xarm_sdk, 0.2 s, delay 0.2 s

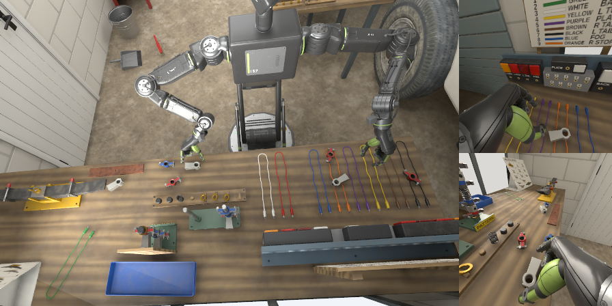R 400 -376 75, 51 1 -86, 4 -100 1, 63, tips 15 -7 124, 15 98 126, 7 43 74, -10 40 66, -22 39 60. L 510 375 215, 27 -37 -89, -81 -59 0, 24, tips 15 -20 124, 15 -74 125, 7 -43 74, -10 -41 65, -21 -40 59. Base. Camera 866 -91 1167, -41 -8 -91, 3 99 -11
right.set_servo_cartesian([399.6, -376.1, 75.2, 179.4, -30.7, 2.3])
right.set_gripper_position(555)
right.move_thumb(15.0, -6.9, 124.2)
right.move_index(14.7, 98.4, 125.9)
right.move_middle(6.5, 43.1, 73.9)
right.move_ring(-9.7, 40.4, 65.7)
right.move_little(-21.5, 38.8, 59.8)
left.set_servo_cartesian([509.9, 375.3, 214.9, 180.0, -27.6, -54.1])
left.set_gripper_position(213)
left.move_thumb(14.6, -19.7, 124.0)
left.move_index(15.0, -74.0, 124.8)
left.move_middle(6.5, -43.4, 74.0)
left.move_ring(-9.6, -40.6, 65.5)
left.move_little(-21.0, -39.5, 59.2)
base.move(0.0, 0.0, 0.0)

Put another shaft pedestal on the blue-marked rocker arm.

right.set_servo_cartesian([393.5, -382.2, 66.7, 179.3, -30.7, -0.1])
right.set_gripper_position(552)
right.move_thumb(15.0, -6.8, 124.2)
right.move_index(14.6, 100.6, 125.8)
right.move_middle(6.6, 43.1, 74.0)
right.move_ring(-9.9, 40.2, 65.3)
right.move_little(-21.3, 38.6, 59.0)
left.set_servo_cartesian([510.3, 375.3, 214.7, 180.0, -27.6, -54.1])
left.set_gripper_position(218)
left.move_thumb(14.7, -19.3, 124.1)
left.move_middle(6.6, -43.8, 73.5)
left.move_ring(-9.6, -40.6, 65.2)
left.move_little(-20.8, -39.5, 59.2)
base.move(-0.1, 0.0, 0.0)
